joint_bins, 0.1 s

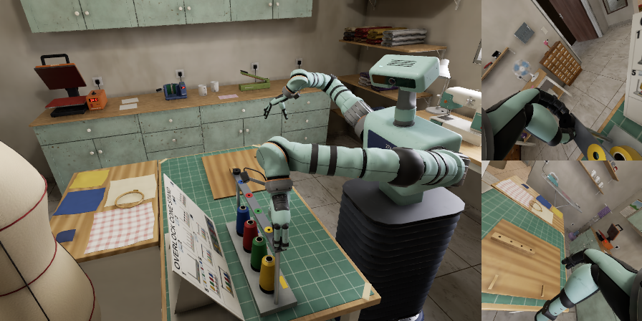R joints 137 116 -104 128 -130 103 -150, 401 -400 1141, 0 0 -100, 91 -42 0, 81, tips 13 -10 103, 18 89 104, 3 90 105. L joints 114 52 -98 54 126 -129 151, 632 349 1120, 0 0 -100, -7 -100 0, 24, tips 12 -21 104, 20 -56 105, 6 -57 106. Torso joints 229. Base. Camera 792 816 1607, -15 -86 -48, -98 19 -4

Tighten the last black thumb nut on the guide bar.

128 128 128 128 128 128 128 255 128 128 128 128 128 128 128 128 128 128 128 128 128 128 128 128 26 129 125 127 128 129 128 127 129 127 128 128 128 128
